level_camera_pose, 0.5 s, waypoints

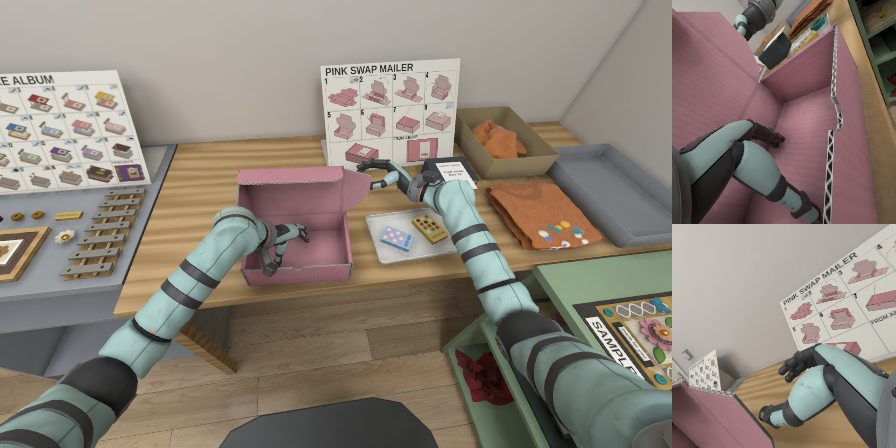R 72 423 488, -98 17 -6, -7 -3 100, 45, tips 13 11 105, 18 68 105, 3 68 105. L -97 557 363, 2 100 4, -63 4 -78, 81, tips 13 11 103, 18 -88 105, 4 -89 105. Base. Head -8 43. Camera 1350, 1 78 63, 100 -2 0
R518606372402517494493497600045t500500500i500500500m500500500 L476639341502600504437504422081t500500500i500500500m500500500 B500500500 E500500

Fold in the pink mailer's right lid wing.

R513606357402517494493492599045 L475642341502600503437503422081t501497501i500498500m500496500
